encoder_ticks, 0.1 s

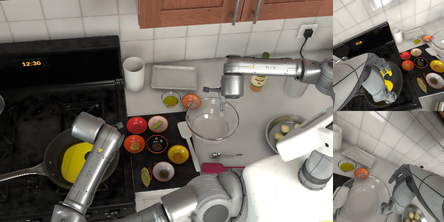R joints 78 25 -71 92 -136 96 -81, 610 40 207, 0 1 -100, 94 -33 0, 41, tips 12 11 131, 17 90 132, 6 47 80, -10 44 71. L joints -25 75 27 135 71 -74 46, 417 495 273, -13 -21 -97, -97 -18 17, 67, tips 12 -10 134, 26 -93 136, 6 -93 135, -11 -44 71. Torso joints 929. Camera -351 432 1433, 60 -11 -79, -14 -99 3
2934,2327,1236,3092,503,3139,1125,41,12,11,131,17,90,132,6,47,80,-10,44,71,1761,2896,2350,3579,2852,1210,2567,67,12,-10,134,26,-93,136,6,-93,135,-11,-44,71,929

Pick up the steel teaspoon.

2957,2311,1196,3083,542,3193,1251,29,14,21,122,17,81,123,6,47,80,-10,44,71,1822,2922,2282,3564,2893,1196,2680,48,14,-20,134,26,-82,136,6,-82,135,-10,-44,71,932
